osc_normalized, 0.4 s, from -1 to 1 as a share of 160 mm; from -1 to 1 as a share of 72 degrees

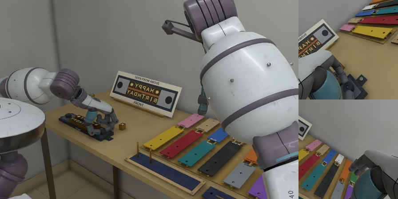R 650 -320 287, 0 0 -100, 100 0 0, 119, tips 21 -14 152, 30 130 154, 6 130 155. L 666 157 11, 2 -1 -100, -95 30 -2, 8, tips 27 -38 133, 27 -76 135, 9 -56 78. Base. Camera 24 -617 562, 71 59 -38, 64 -77 1

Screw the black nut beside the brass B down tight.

[0.000, 0.000, 0.000, 0.000, 0.000, 0.000, -1.00, 0.000, 0.000, 0.000, 0.000, 0.000, 0.000, 0.000, 0.000, 0.000, 0.009, -0.004, 0.000, -0.003, -0.002, -0.114, 1.00, 0.000, 0.000, 0.000, 0.000, 0.000, 0.000, 0.000, 0.000, 0.000, 0.000, 0.000, 0.000]
